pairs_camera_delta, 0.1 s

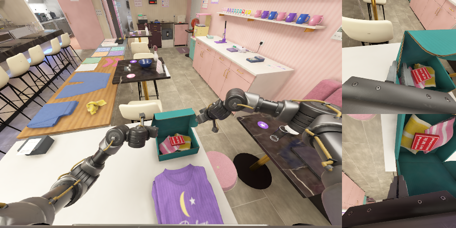R 169 36 720, -28 26 92, -85 37 -37, 2. L -112 81 689, 15 -8 99, 98 14 -13, 13. Base. Head 0 45. Camera 758, 0 -71 -71

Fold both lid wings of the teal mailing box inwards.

R: position x=-7 y=+2 z=-2 rotation rx=+0.0 ry=+3.9 rz=+3.9 grip=-2 | L: position x=+9 y=+1 z=+0 rotation rx=-0.5 ry=+0.4 rz=+0.4 grip=+5 | base forward=+0 left=+0 turn_left=+0.0 | head pan=+0.1 tilt=+0.0
